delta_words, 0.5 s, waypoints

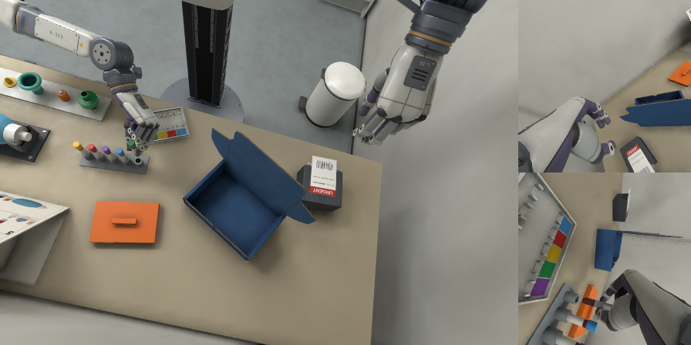R -192 716 289, -29 59 -75, 94 1 -35, 2, tips 15 35 124, 16 58 126, 7 45 63, -10 41 57, -22 41 52. L 256 398 238, 0 100 0, 21 0 98, 30, tips 15 -24 124, 24 -69 125, 7 -70 125, -10 -40 66, -21 -39 60. Camera 1612, 17 93 32, 98 -18 0

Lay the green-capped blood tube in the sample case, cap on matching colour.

R right 3 down 1 away 22 tipaway 19 ccw 2 tipleft 5 close 1t501508498i501492498m500500500r500501499l500500500 L right 0t500500500i500501500m500500500r500500500l500500499
